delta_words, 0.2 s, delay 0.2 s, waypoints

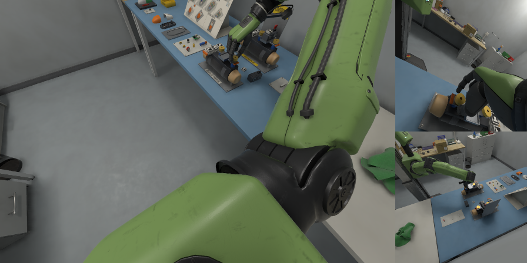R 161 344 548, -2 100 0, -92 -2 -39, 14, tips 6 26 124, 25 67 126, 6 44 70, -10 42 62. Base. Camera 477, 0 88 48, 100 0 0

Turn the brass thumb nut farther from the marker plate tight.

R right 0 close 14t504519498i499480496m500500499r500500499 B500500500
